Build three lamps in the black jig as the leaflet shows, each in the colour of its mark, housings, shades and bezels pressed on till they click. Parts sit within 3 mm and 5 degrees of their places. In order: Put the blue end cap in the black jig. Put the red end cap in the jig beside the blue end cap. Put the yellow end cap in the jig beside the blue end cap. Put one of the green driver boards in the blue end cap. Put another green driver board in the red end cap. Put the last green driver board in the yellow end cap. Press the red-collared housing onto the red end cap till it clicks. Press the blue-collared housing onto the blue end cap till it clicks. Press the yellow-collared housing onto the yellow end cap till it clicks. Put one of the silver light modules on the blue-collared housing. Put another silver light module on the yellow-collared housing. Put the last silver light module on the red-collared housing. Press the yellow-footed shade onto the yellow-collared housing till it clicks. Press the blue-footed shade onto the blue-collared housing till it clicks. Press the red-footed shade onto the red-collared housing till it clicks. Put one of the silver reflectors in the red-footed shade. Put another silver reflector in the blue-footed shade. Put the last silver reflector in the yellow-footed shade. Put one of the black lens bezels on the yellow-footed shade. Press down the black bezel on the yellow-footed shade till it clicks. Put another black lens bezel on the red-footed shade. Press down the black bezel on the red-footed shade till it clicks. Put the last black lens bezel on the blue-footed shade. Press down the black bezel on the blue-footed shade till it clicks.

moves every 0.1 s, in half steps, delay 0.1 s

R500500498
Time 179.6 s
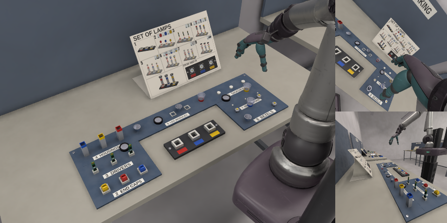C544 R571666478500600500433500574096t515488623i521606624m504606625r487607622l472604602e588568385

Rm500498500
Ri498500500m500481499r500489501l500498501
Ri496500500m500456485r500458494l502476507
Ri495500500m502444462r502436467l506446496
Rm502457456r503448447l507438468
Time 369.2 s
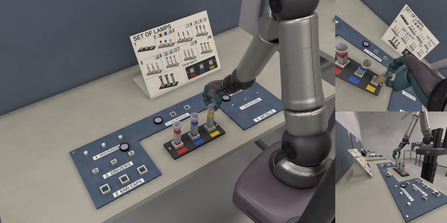C544 R538708466499600502447498585025t515527624i524567626m507566626r490542558l479540553e567577409

Rt500492500i500507500m500510500r500500502l500499502
Rt500494500i500505500m500507500r500500504l500498503
Ri500502500r500499504l500499505
Rr500500503
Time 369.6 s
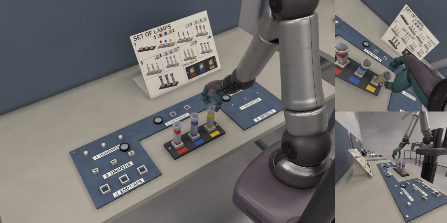C544 R538708466499600502447498585040t515520624i524574626m507574626r490542560l478539555e567577409

Rr500500502l500501503
Rr500500502l501500502
Rr500500502
hold
Rr500499501
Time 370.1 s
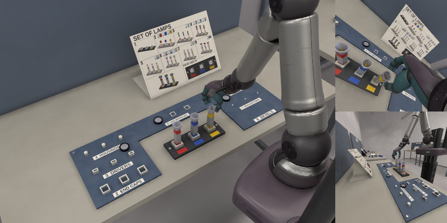C544 R538708466499600502447498585041t515519624i524575626m507575626r490541564l479539559e567577409

Rr500499501
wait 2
Rt500499500i500502500m500499499
Rt500493501i498509501m499490495
Rt500482501i496520501m498478479
Rt500474499i493525499m499471461
Rt500476498i494521498m501480456
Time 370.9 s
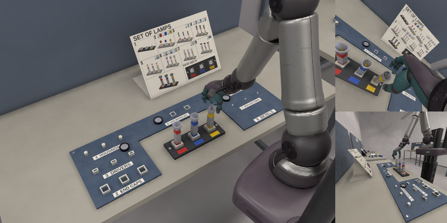C544 R538708466499600502447498585051t515508626i521589627m505558613r490540565l479539559e567577409

Ri495512497m501491474
Rm501499488
Rm500500496
hold
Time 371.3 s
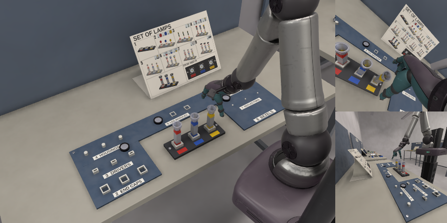C544 R538708466499600502447498585071t515488623i515605624m506544577r490540565l479539559e567577409

R507500509t500515501i500489502
R515500529500504500500
R529500558500508502500t500514499i500488501
R544502587500516502500t500509493i500489493
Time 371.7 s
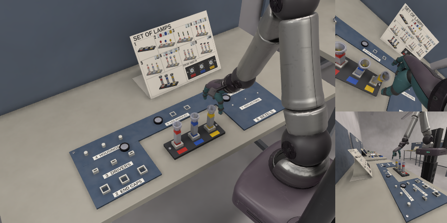C544 R539708469499600502448498585053t515502624i515595626m506544575r490540565l479539559e568577410

R554506609500522500500t501511486i500490490
R563512620498530500500t501510486i501489485
R564522625498534500500t500504498i500497498m500500498l500500499
R564532625498538500500t500500499i500498495m500500499l500500501
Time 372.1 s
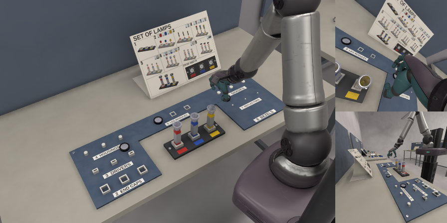C544 R547709485499600501459498591033t516514611i516580613m506544575r490540565l479539559e573580418

R561548620500538500500t499500497i500500496
R556566611500538500500t500501494m500500501l500500501
R549586596500536500500i500499496
R540604576500532500500
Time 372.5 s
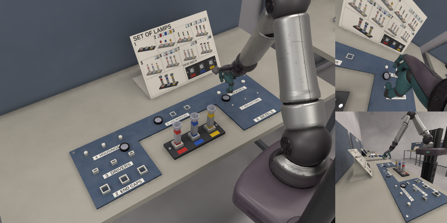C544 R557717504499600500478500598032t515515609i516580609m506544574r490540566l479539560e573589431

R528604551500526498500t500500499i500499499
R517594529
R508566514502510498500
R504538503
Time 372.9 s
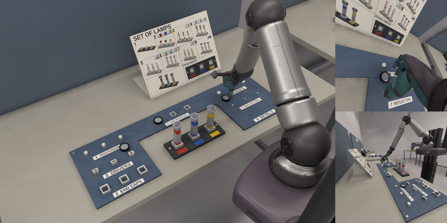C544 R561733513499600499491501600031t515515608i516579608m506544574r490540566l479539560e565603442

hold
hold
R500502498
hold
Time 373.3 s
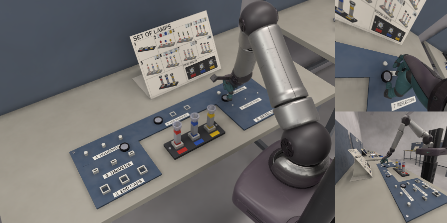C544 R561737513500600500493500600031t515515607i516579608m506544574r490540566l479539560e561608444

hold
R500516498
R502532498
R502544498
